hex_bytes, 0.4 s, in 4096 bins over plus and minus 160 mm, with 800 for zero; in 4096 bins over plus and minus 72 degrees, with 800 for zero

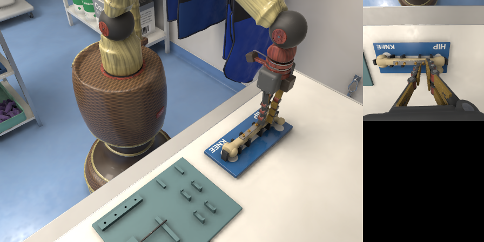R 240 650 650, 0 100 0, 70 0 71, 13. Base. Camera 730, 0 72 70, 100 0 0

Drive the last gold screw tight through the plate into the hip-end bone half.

81B8427FB7FC800261E72800800800
